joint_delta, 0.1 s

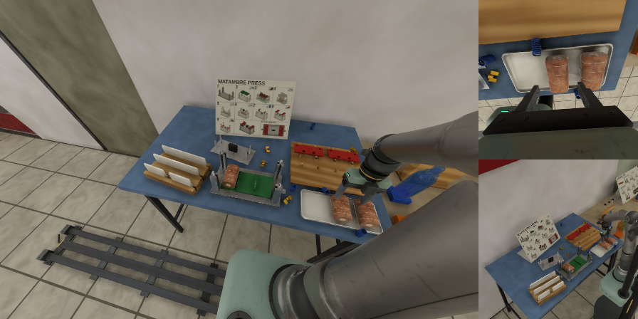R joints 50 9 26 124 -9 56 -18, 353 -166 925, -15 0 -99, -1 -100 0, 76. Torso joints 441. Base. Head 12 50. Camera 8 167 1449, 63 14 -76, 22 -98 0

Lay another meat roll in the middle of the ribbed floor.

R493524494516484463516500 B500500500
